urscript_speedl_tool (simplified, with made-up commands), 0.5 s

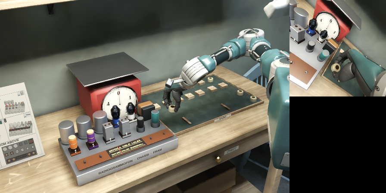R 96 640 1046, 0 100 -1, -55 0 83, 24, tips 15 26 124, 24 66 125, 6 66 125, -10 43 56, -22 42 51. Base. Camera 779, -1 49 87, 100 3 0

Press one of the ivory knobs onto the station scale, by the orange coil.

speedl(in_tool([0.232, -0.005, -0.037, -0.01, 0.01, 0.06]), a=5)
rq_move(229)
set_thumb([0.000, 0.000, 0.000])
set_index([0.000, 0.000, 0.000])
set_middle([0.000, 0.000, 0.000])
set_ring([0.000, 0.000, 0.000])
set_little([0.000, 0.000, 0.000])
set_base([0.000, 0.000, 0.000])
